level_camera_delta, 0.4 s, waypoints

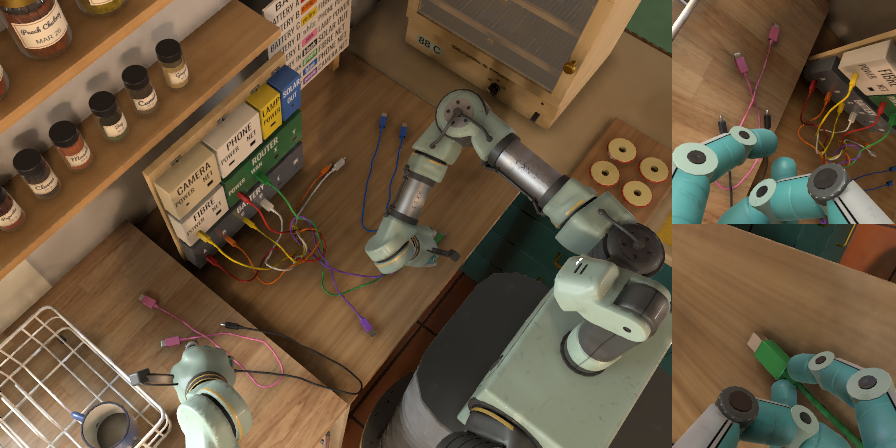R 243 1316 618, 48 77 43, -57 64 -51, 19, tips 0 28 101, 10 6 146, -11 6 146. L -198 1035 289, -28 77 58, -34 -64 69, 21, tips 0 -28 102, 12 -7 146, -11 -7 146. Base. Camera 1333, 2 89 45, 100 -2 0

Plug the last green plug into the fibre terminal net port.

R500502501500500500481t500499499i489496494m511497495 L500500500500500500499t500500498i501499499m500500500 B500500500
